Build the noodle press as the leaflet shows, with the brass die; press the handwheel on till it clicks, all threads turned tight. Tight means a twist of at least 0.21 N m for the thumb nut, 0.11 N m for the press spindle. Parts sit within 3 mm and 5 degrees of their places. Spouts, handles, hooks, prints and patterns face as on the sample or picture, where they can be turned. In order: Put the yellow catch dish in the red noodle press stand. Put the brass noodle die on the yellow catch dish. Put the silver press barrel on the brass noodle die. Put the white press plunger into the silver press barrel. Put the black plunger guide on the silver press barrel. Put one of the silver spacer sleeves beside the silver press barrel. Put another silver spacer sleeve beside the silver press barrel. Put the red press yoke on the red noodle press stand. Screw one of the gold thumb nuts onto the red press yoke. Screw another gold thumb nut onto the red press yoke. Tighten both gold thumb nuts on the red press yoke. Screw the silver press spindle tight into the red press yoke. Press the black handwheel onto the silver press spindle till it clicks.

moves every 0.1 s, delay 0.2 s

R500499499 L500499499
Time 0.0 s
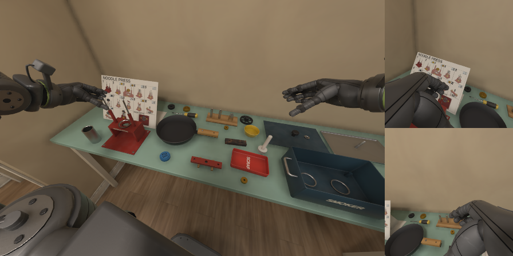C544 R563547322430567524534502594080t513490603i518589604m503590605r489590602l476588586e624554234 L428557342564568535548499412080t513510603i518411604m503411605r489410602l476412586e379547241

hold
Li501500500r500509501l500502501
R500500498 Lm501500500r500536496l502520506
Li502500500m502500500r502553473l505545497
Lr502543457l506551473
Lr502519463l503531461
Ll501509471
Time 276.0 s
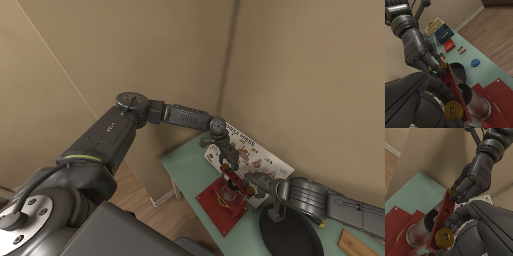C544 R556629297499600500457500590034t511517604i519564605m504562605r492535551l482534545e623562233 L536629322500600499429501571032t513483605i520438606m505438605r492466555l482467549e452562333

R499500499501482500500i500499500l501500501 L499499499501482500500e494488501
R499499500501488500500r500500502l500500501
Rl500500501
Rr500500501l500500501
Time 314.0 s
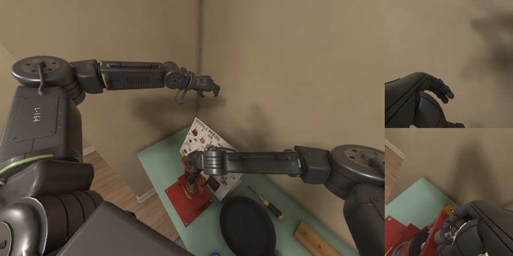C544 R501627319500600500456500590021t511523604i520557605m505556605r492535548l482534544e584563281 L518574378527579555404527508041t512487605i520434606m505434605r492466555l482467550e419534322

R500499499500516500500
hold
hold
hold
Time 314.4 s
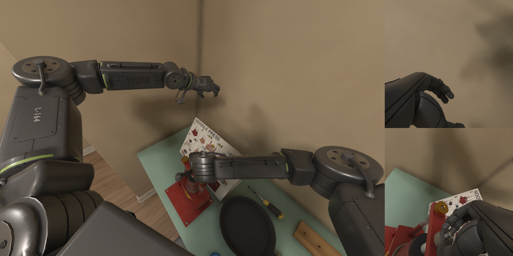C544 R501627319499600500484499599021t511523604i520557605m505556605r491535547l482535543e579567283 L518574378527579555404527508041t512487605i520434606m505434605r492466555l482467550e419535322

hold
R500499500500495499500t503511497i499496499m500496498
R500499500500488499500t501502500i500499500m500499500e506492499
R500499500500473499500t500499500i500501500m500501500
R500499499500458500500t500499500i500502500m500502500
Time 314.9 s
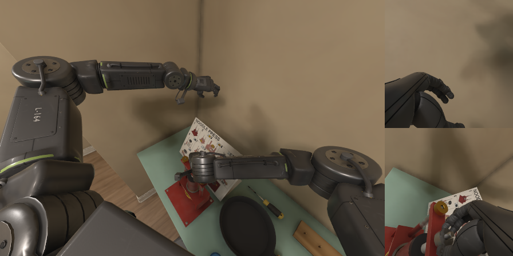C544 R501627319499600500484500599021t511522604i520557605m505556605r491535547l482535543e578567283 L518574378527579555404527508041t512487605i520434606m505434605r492466555l482467550e419534322

R501500499500448500500t500499500i500503500m500502500e519473494
R502499498500444500500i500501500
R502498499500446501500m500501500
R502497501501450501500i500499500e495470503 Le502500501
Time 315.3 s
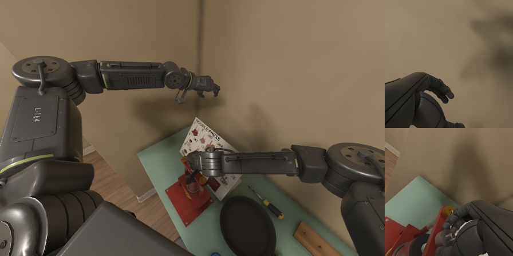C544 R501628319500600500448501585026t512520605i520559605m505558605r491535547l482535543e584562281 L518574378527579555404528508041t512487605i520434606m505434605r492466555l482467550e420534322

R500497502501452501500e500502500
R500497502501450502500
R500498500500447502500i500499500
R500498498500443502500
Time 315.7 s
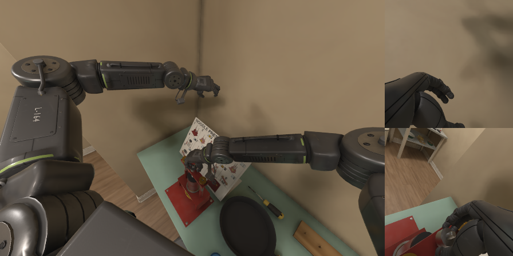C544 R502628319502600500409502542027t511519605i520559605m505559605r491535547l482535543e584552281 L518574378527579555404528508041t512487605i520434606m505434605r492466555l482467550e419534322

R500498497500445503500
R499498497500453502500e472520508
R499498497500466502500
R500498497500480501500
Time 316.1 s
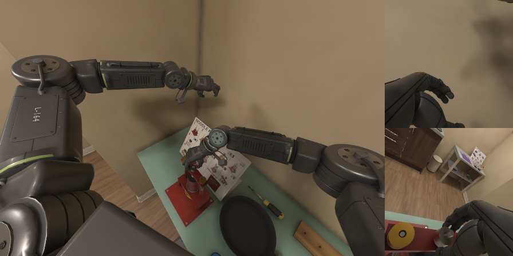C544 R501627320501600500401501484027t511519605i520560605m505559605r491535547l482535543e580566282 L518574378527579555404527508041t512487605i520434606m505434605r492466555l482467550e419534322

hold
Rr500500502l500500501
hold
R500500499
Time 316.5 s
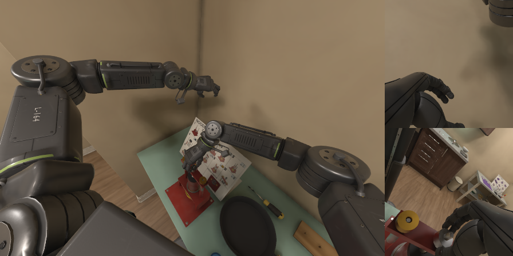C544 R502627319499600500411499455027t511519605i520558605m505559605r491535547l482535543e575568284 L518574378527579555404528508041t512487605i520434606m505434605r492466555l482467550e420534322

Rr500500501l500500501
hold
Rt501504500m501498500r500498506l501498506
Rt501507500m501495500
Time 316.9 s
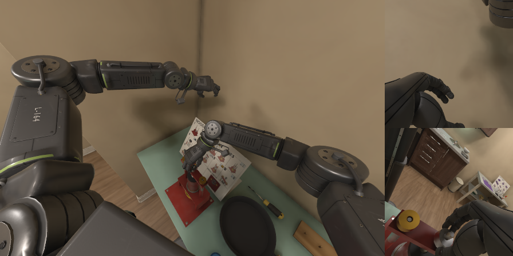C544 R501627320499600500411499455027t511519605i520558605m505559605r491535549l481535544e574569284 L518574378527579555404527508041t512487605i520434606m505434605r492466555l482467550e420534322

R501499498500501500500m500495500
R501500498500502500500t501501499m500497500
R501500497500505500500t501508498i500497500m500497499
R501500497500513500500t502514496i499494499m500495497r500501498l500500498
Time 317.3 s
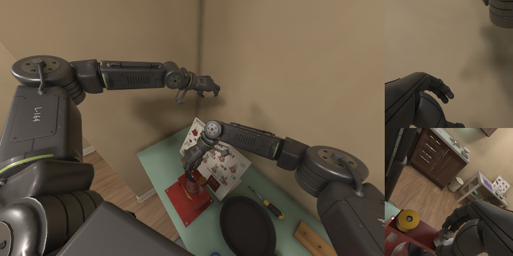C544 R501627320499600500411499455023t512522605i520559605m505557606r491533555l482533550e574569284 L518574378527579555404527508041t512487605i520434606m505434605r492466555l482467550e420534322

R501500498500522500500t502518495i499492498m500493497r500500497l501500498
R501499498500534500500i499493498l501500498e521487494
R501499498500543500500t503517495m500493497r500500498l501500498
R500499498501550500500m499492497r500500498
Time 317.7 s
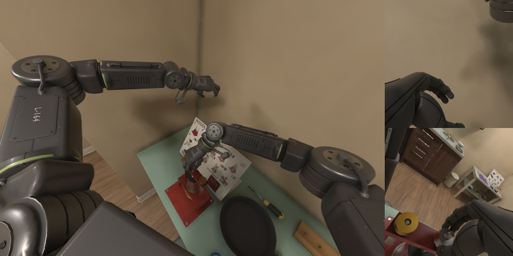C544 R501627319500600500406500466021t511523605i520557605m505556605r491534553l482533549e577568283 L518574378527579555404528508041t512487605i520434606m505434605r492466555l482467550e420534322

R500499498501553501500t504516495r500500498l500500498
R500499497500551501500e504459500
R500499496499549502500m500493498r500500498l500500498
R499499496499549502500
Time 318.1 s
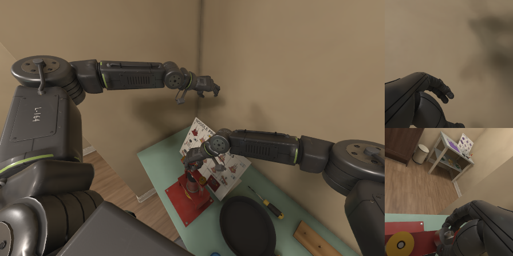C544 R502628320502600501402502518021t512523604i520558605m505556605r492533551l482533546e583558281 L518574378527579555404527508041t512487605i520434606m505434605r492466555l482467550e419534322

R499499497500551502500
R499498498501554502500t503515496i499492498r500501498l500501499
R499498499502555502500e489532503
R499498499502551501500
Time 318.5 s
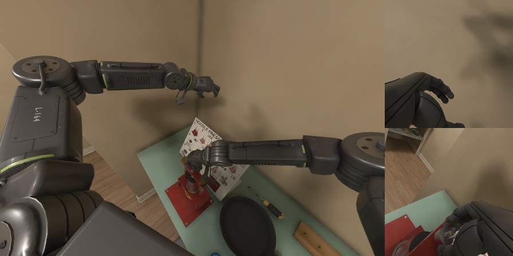C544 R502628319501600499425502566020t511524604i520558605m505556605r492533549l482533545e585556280 L518575378527579555404527508041t512487605i520434606m505434605r492466555l482467550e419534322

R498498499501542501500
R499499499501530500500t505516496i498492498r500501499l500501499
hold
hold
